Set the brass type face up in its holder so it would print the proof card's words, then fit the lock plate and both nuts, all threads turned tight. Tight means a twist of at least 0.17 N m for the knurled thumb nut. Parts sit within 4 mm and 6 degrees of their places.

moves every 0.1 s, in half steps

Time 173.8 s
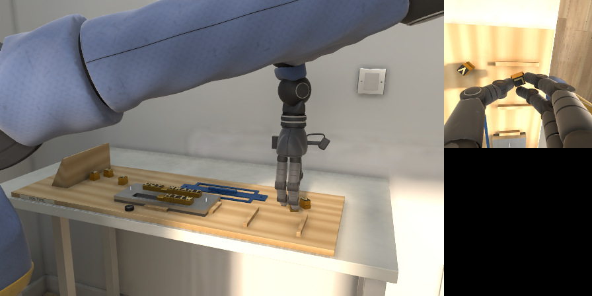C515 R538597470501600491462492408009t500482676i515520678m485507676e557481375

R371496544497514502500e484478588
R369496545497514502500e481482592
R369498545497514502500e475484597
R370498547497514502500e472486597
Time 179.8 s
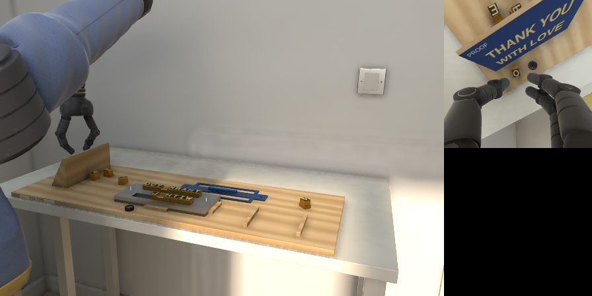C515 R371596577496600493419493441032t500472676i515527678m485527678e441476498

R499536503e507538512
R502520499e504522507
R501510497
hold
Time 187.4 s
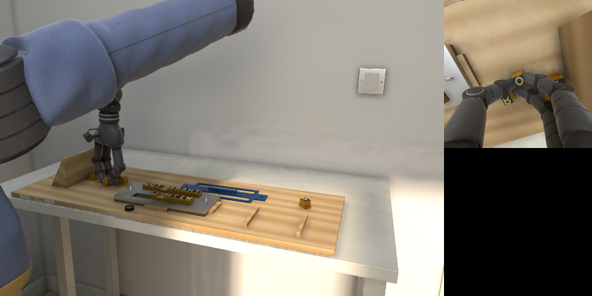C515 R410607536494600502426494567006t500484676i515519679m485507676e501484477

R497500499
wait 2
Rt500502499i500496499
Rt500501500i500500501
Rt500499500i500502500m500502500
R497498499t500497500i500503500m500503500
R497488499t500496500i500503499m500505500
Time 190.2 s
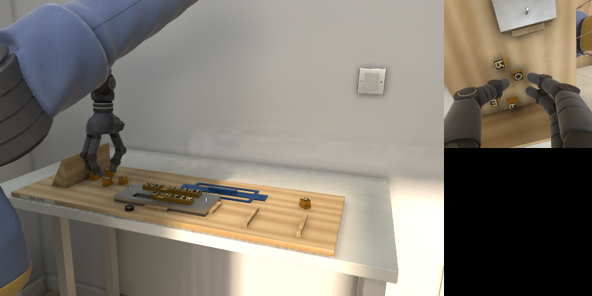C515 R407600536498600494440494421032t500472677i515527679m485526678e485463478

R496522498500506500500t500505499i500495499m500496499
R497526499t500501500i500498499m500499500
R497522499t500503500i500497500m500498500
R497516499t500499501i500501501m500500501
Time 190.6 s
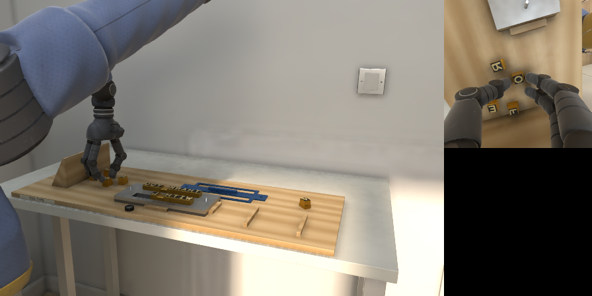C515 R407605536497600494437493422026t500475676i515523678m485524678e485467480

R497512499e494506506
Ri500501500e493502504
hold
hold
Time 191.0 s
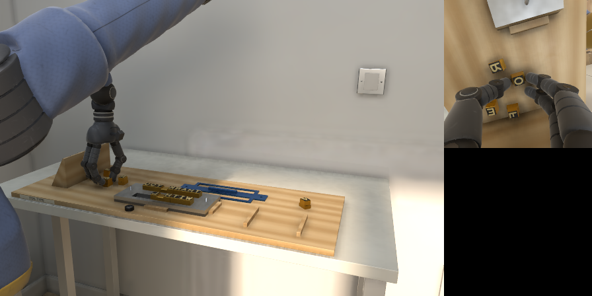C515 R407607536497600494437493422027t500474677i515524678m485524678e484467480

R499498498
hold
hold
Rt500505500i500495500m500494500
R499498498499502498500
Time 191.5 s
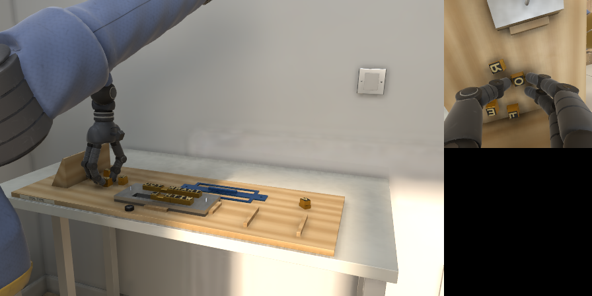C515 R407607536497600494437493422025t500475677i515523678m485523678e485467480

Rt500505500i500495500m500494500
Rt500505500i500495500m500494500
Rt500505500i500499500m500494500
Rt500500499m500494500
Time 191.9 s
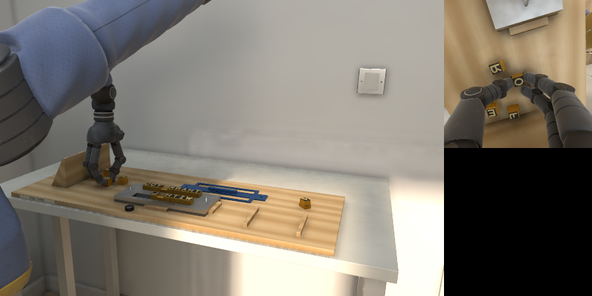C515 R407607535498600493437494423014t500481677i515520679m485515678e484467480

Rt500499499m500494499
R496500498m500494500
Rm500498500
R497498499t500504499i500497499m500499499
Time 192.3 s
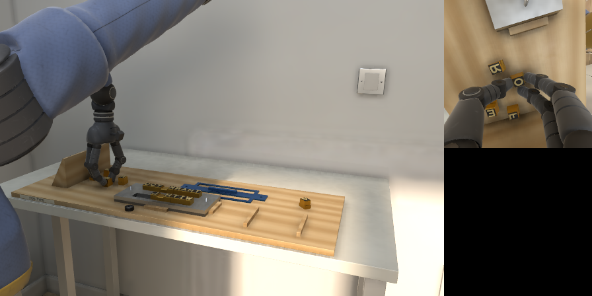C515 R407607535498600493437494423013t500479676i515520678m485509678e484467480

Rt500505499i500496499m500499499
Rt500504499m500500499
Ri500496499
Ri500495499m500499500
R497498499500498500500
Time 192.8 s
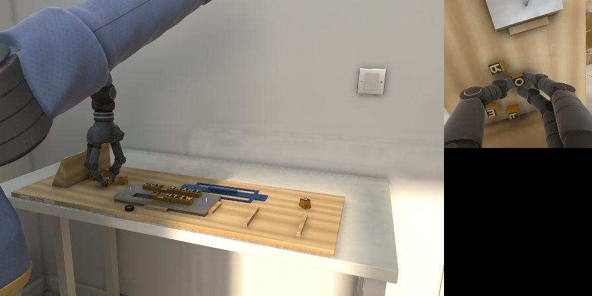C515 R407607535498600493437494423010t500481676i515520678m485509677e484467480

hold
Rt500503499
R497496499i500495498
R497488499
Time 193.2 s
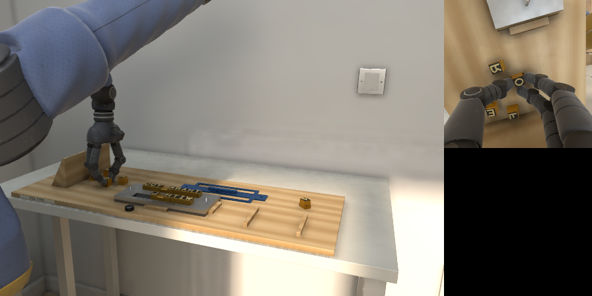C515 R407607535498600493437493422010t500481676i515519679m485508677e484467480

R499478498t500504499
R507462492
R515450482
R532456468498502501500i500494498m500499499
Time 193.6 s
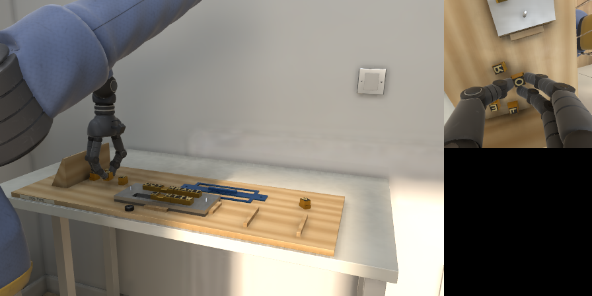C515 R409600534498600494437494422009t500482676i515519678m485508677e487463477

R550470455494502501500
R570484441492504502500e564490451
R582494430492504502500e573492442
R589498421492504502500e579496434
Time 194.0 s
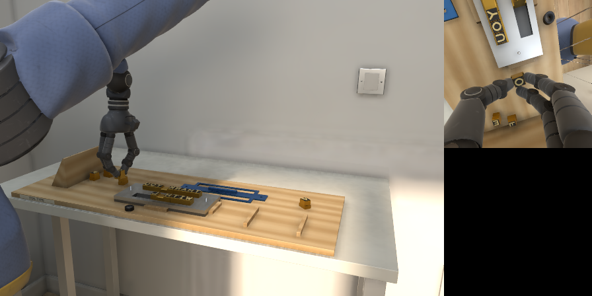C515 R421597524496599490436490424009t500482676i515519678m485507676e500460465

R590498420489504502500
R582498430491504501500
R567500441491502501500
R550504455e538506462
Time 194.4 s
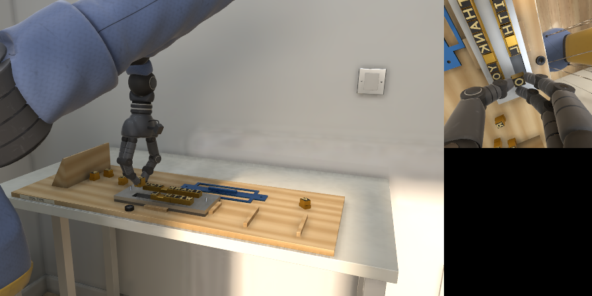C515 R439597508494599485434485426009t500482676i515519678m485507676e516460451

R533510469496502500500e526506476
R516514484
R505512493
R499506498
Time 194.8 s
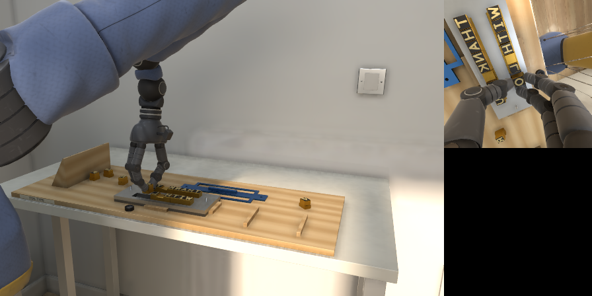C515 R446600503494598483433483427009t500482676i515519678m485507676e520462448

hold
hold
hold
R497502499499500498500
R499508498499502498500
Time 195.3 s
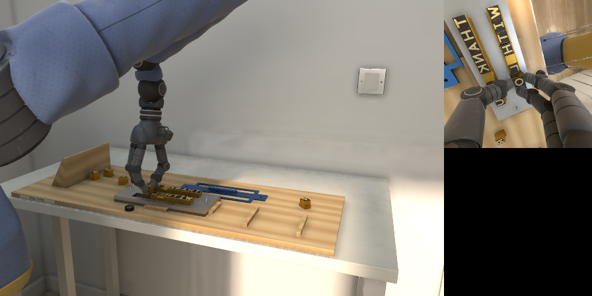C515 R446601503494598482433483427009t500482676i515519678m485507676e519462449

R499508498
R497506499
R498502501
R499500503502500499500
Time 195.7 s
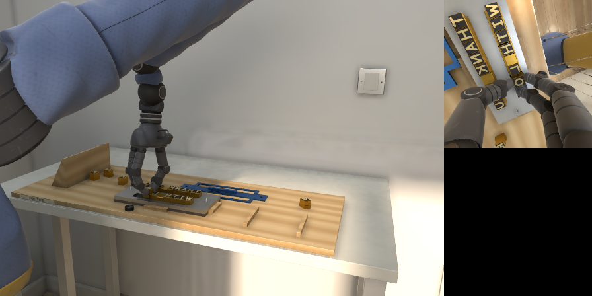C515 R446603503494598482433483428009t500482676i515519678m485507676e519463450

R498500501507500496500
R496500498511500496500
R497500495513500495500
R499500494513500495500
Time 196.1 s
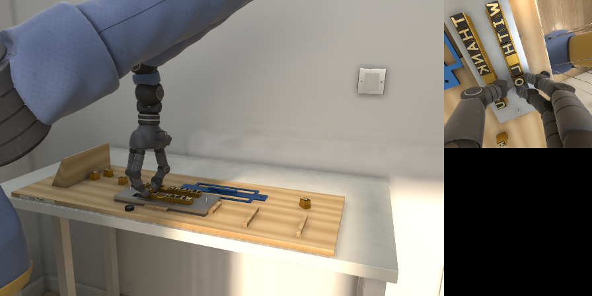C515 R447603503496599488432488427009t500482676i515519678m485507676e520463448

R499502494511500496500
R499502494508500498500
hold
hold
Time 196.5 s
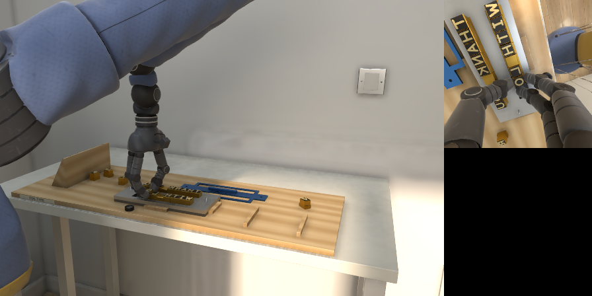C515 R447604502499600495432495427009t500482676i515519678m485507676e522463447

Rt500503499i500495499
Rt500501500i500498500
Rt500499500i500501500m500501500
R499498498t500497500i500502499m500503500
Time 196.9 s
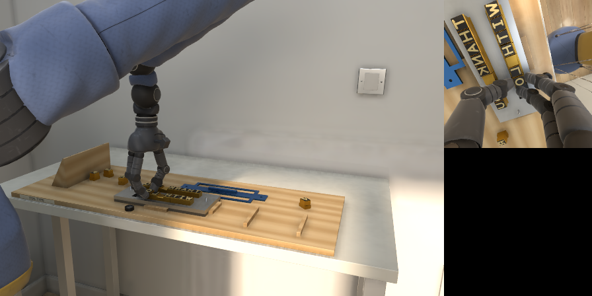C515 R447604502499600495432495427009t500482676i515521679m485507676e522463447

R499490498t500496500i500503499m500504500
R502478499499498498500t500495500i500504499m500505500
R515466498499496498500t500492500i500507500m500515501e505478476
R535462496500492500500t500494500i500504500m500515501e514476460
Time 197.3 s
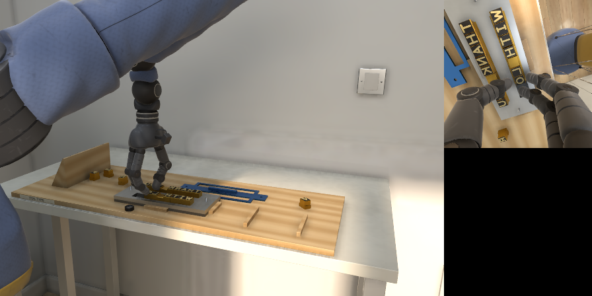C515 R449600502499600495433495426021t500476676i515525678m485514676e522460444

R563472494500486500500m500512501e530490448
R588488493500480500500m500506501e541500442
R612496494498476501500e545504435
R625496493498472501500i500499500e550514427
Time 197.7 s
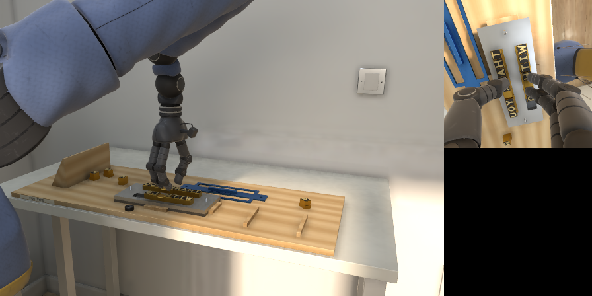C515 R464597501499600495442495419032t500472676i515527678m485526678e529458431

R631498492500470500500e563540425
R636498491501470497500e568562426
R636498491501470497500e560560431
R635498490499470498500
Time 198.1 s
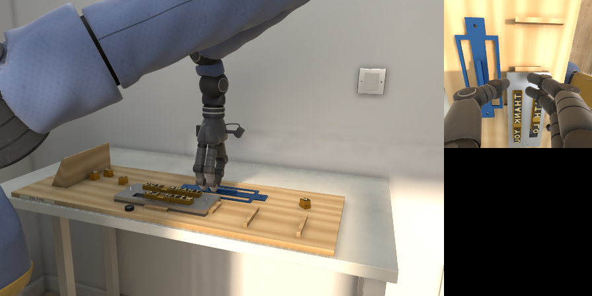C515 R493597500499600494461495408032t500472676i515526678m485526678e543468414

R635496490499470498500
R634494492500470496500e518508455
R634496492500470496500e513504463
R632496493501470497500e512506468
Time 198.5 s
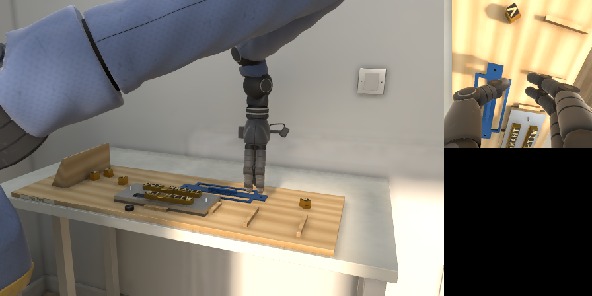C515 R526597498501600494486494401031t500472676i515526678m485526678e548470403

R622496492499472498500e511508475
R607496494501476497500e508510486
R583502496501482497500e511522491
R558506497500486496500e515536494
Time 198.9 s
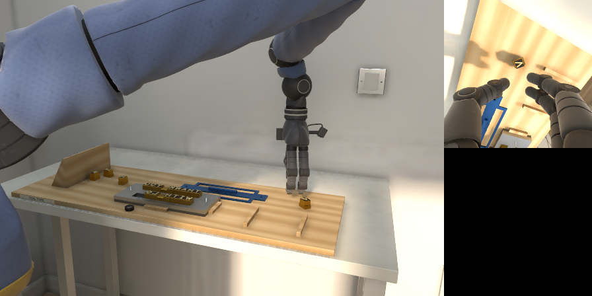C515 R547597497501600494502494400031t500472676i515526678m485526678e550473398

R530510496e512532500
R511512498501498497500
hold
R497500499
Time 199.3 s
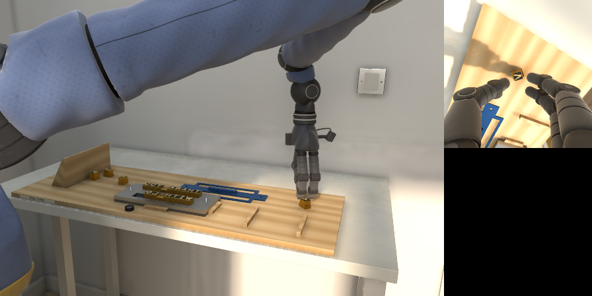C515 R554600496502600494507494400031t500472676i515526678m485526678e552477397

hold
hold
R497508499500498500500t500501500i500499500m500499500
R499518498t500504499i500496499m500497499
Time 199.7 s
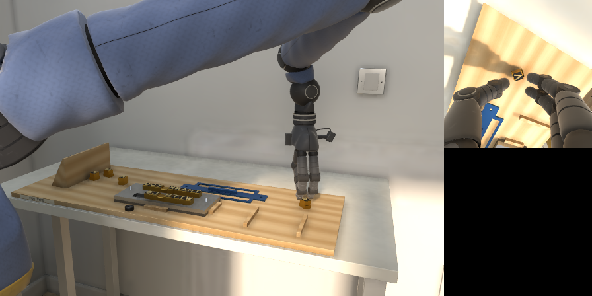C515 R554601496503600494507494400031t500472676i515526678m485526678e552477398

R499524498t500501500i500499500m500499500
R497522499t500503499i500497499m500497499
R497518499t500500501i500499500m500500501
R497510499t500503500i500497500m500498500
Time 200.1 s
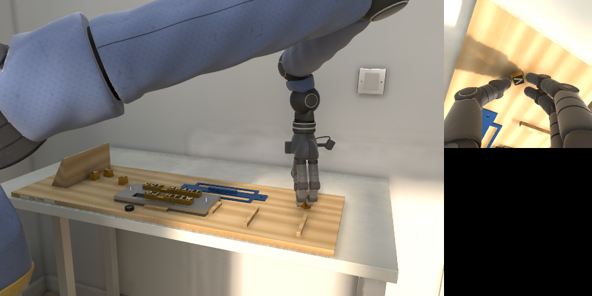C515 R554606496502600494508494400026t500475676i515523677m485524677e553480399

R497502499t500499501i500501501m500501501
hold
hold
Rt500505500i500495500m500495500
hold
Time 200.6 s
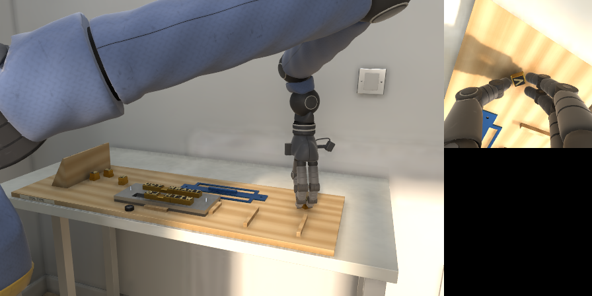C515 R554607496503600494508494400025t500475677i515523678m485523678e553480399

Rt500505500i500494500m500494500
Rt500505500i500494500m500495500
Rt500502500i500499500m500495500
Rt500500499m500494500
